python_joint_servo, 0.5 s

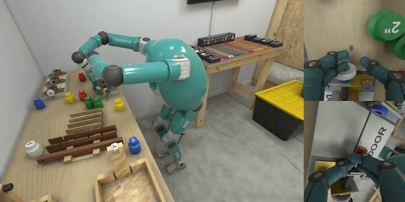R joints 117 63 -89 93 -57 94 31, 447 -171 925, -42 3 -91, -84 -39 37, 0, tips 0 -7 144, 12 -2 140, -12 11 147. L joints 119 31 -75 90 -83 91 82, 459 -55 924, 0 0 -100, 100 -4 0, 20, tips 0 19 146, 12 -18 147, -12 -18 147. Torso joints 404. Base. Camera 467 878 1443, -27 -77 -57, -92 38 -7
right.servo_j([2.045, 1.098, -1.549, 1.628, -0.991, 1.649, 0.534])
right.gripper.move(0.000)
right.move_thumb(0.000, -0.007, 0.144)
right.move_index(0.012, -0.002, 0.140)
right.move_middle(-0.012, 0.011, 0.147)
left.servo_j([2.074, 0.547, -1.314, 1.572, -1.444, 1.582, 1.436])
left.gripper.move(0.020)
left.move_thumb(0.000, 0.019, 0.146)
left.move_index(0.012, -0.018, 0.147)
left.move_middle(-0.012, -0.018, 0.147)
torso.move(0.404)
base.move(0.000, 0.000, 0.000)

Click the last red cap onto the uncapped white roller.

right.servo_j([2.042, 1.091, -1.549, 1.631, -0.991, 1.641, 0.543])
right.move_thumb(0.000, -0.008, 0.144)
right.move_index(0.012, 0.008, 0.145)
right.move_middle(-0.012, 0.006, 0.145)
left.servo_j([2.076, 0.543, -1.313, 1.572, -1.444, 1.573, 1.456])
